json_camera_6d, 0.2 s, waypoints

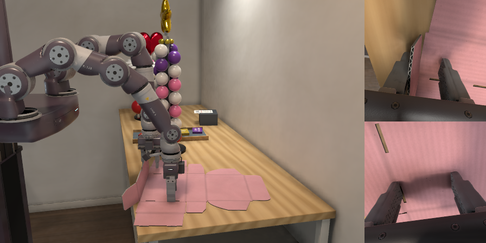R -36 251 1250, 2 97 25, 3 -25 97, 76. L -131 179 1475, 0 97 25, 100 1 -3, 44. Base. Camera 572, -1 -97 -25
{"right": {"position": [-0.036, 0.251, 1.250], "rotation": [-0.999, 0.006, 0.036, 0.033, -0.252, 0.967], "gripper": 0.076}, "left": {"position": [-0.131, 0.179, 1.475], "rotation": [0.036, -0.248, 0.968, 0.999, 0.010, -0.035], "gripper": 0.044}, "base": [0.000, 0.000, 0.000]}

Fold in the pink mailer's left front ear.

{"right": {"position": [-0.039, 0.262, 1.252], "rotation": [-1.000, 0.004, 0.026, 0.024, -0.254, 0.967], "gripper": 0.076}, "left": {"position": [-0.107, 0.179, 1.494], "rotation": [0.019, -0.251, 0.968, 1.000, 0.003, -0.019], "gripper": 0.044}, "base": [0.000, -0.001, -0.001]}
